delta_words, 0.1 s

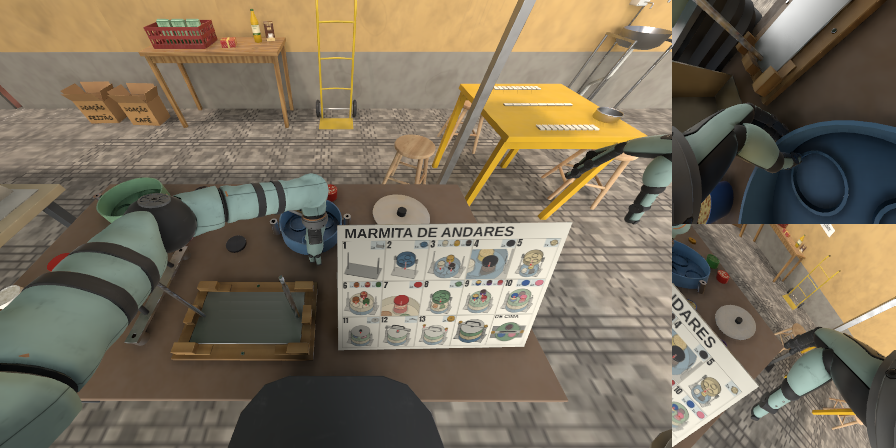R 407 237 255, 0 100 -1, -17 1 99, 81, tips 13 -10 103, 18 89 104, 3 90 105. L -64 557 348, -5 95 29, -15 -30 94, 21, tips 12 -22 105, 18 -56 105, 4 -56 105. Base. Head 0 43. Camera 574, 0 77 63, 100 0 0

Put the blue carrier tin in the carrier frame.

R away 1t500500500i500500500m500500500 L down 1 tipaway 0 close 4t500499499i500504500m500505500 B500500500
